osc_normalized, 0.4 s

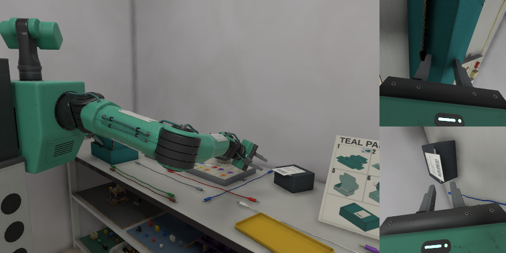R 452 -766 895, 64 -60 -48, -35 33 -88, 29. L 515 82 892, 58 -25 -78, 71 -32 63, 45. Base. Camera -639 -919 1254, 90 39 -19, 40 -92 1

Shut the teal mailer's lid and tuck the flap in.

[0.000, -0.001, -0.001, 0.000, 0.000, 0.000, 0.47, -0.023, 0.009, -0.009, 0.171, 0.357, 0.002, -0.36, 0.000, 0.000, 0.000]
